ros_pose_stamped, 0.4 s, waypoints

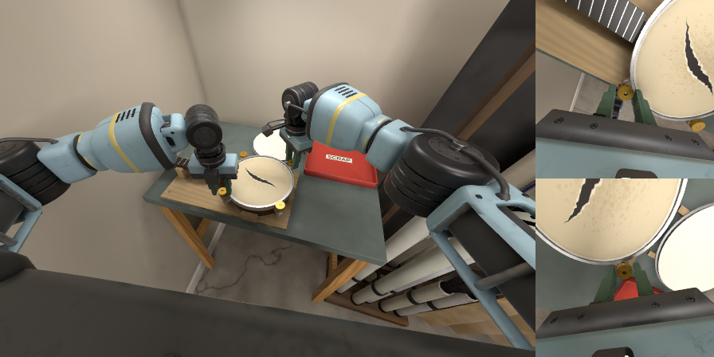R 620 -7 76, 1 0 -100, 83 55 1, 31. L 472 187 75, -1 0 -100, 13 -99 0, 31. Base. Camera 165 11 500, 65 9 -75, 14 -99 0
right_pose: {position: {x: 0.6204, y: -0.0069, z: 0.0760}, orientation: {x: 0.473, y: 0.881, z: 0.003, w: 0.003}}
right_gripper: {position: 0.0306}
left_pose: {position: {x: 0.4717, y: 0.1866, z: 0.0754}, orientation: {x: -0.998, y: -0.065, z: 0.005, w: 0.002}}
left_gripper: {position: 0.0310}
base: {forward: 0.0000, left: 0.0000, turn_left: 0.000}

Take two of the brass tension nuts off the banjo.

right_pose: {position: {x: 0.6196, y: -0.0066, z: 0.0765}, orientation: {x: 0.514, y: 0.858, z: 0.001, w: 0.001}}
right_gripper: {position: 0.0196}
left_pose: {position: {x: 0.4719, y: 0.1863, z: 0.0760}, orientation: {x: -1.000, y: -0.013, z: 0.004, w: -0.001}}
left_gripper: {position: 0.0200}
base: {forward: 0.0000, left: -0.0002, turn_left: 0.000}
